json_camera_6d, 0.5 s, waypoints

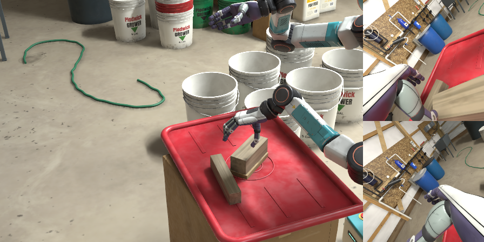R 137 -338 1779, -73 53 -43, -60 -20 78, 93, tips 15 -10 122, 21 103 119, 4 105 123, -13 105 119, -28 101 98. L 194 61 1752, -20 88 44, 95 29 -14, 76, tips 15 -2 122, 21 -93 122, 4 -93 123, -12 -94 120, -27 -94 102. Camera 1716, -5 -85 -52
{"right": {"position": [0.137, -0.338, 1.779], "rotation": [-0.330, -0.824, -0.460, -0.597, -0.195, 0.778], "gripper": 0.093, "thumb": [0.015, -0.010, 0.122], "index": [0.021, 0.103, 0.119], "middle": [0.004, 0.105, 0.123], "ring": [-0.013, 0.105, 0.119], "little": [-0.028, 0.101, 0.098]}, "left": {"position": [0.194, 0.061, 1.752], "rotation": [0.254, -0.382, 0.888, 0.945, 0.292, -0.145], "gripper": 0.076, "thumb": [0.015, -0.002, 0.122], "index": [0.021, -0.093, 0.122], "middle": [0.004, -0.093, 0.123], "ring": [-0.012, -0.094, 0.120], "little": [-0.027, -0.094, 0.102]}}

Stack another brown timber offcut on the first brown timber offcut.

{"right": {"position": [0.137, -0.338, 1.779], "rotation": [-0.330, -0.824, -0.460, -0.597, -0.196, 0.778], "gripper": 0.093, "thumb": [0.015, -0.010, 0.122], "index": [0.021, 0.103, 0.119], "middle": [0.004, 0.105, 0.123], "ring": [-0.013, 0.105, 0.119], "little": [-0.028, 0.101, 0.098]}, "left": {"position": [0.152, 0.098, 1.719], "rotation": [-0.010, -0.688, 0.726, 0.972, 0.165, 0.169], "gripper": 0.076, "thumb": [0.015, -0.002, 0.122], "index": [0.021, -0.094, 0.122], "middle": [0.004, -0.093, 0.123], "ring": [-0.012, -0.094, 0.120], "little": [-0.027, -0.094, 0.102]}}
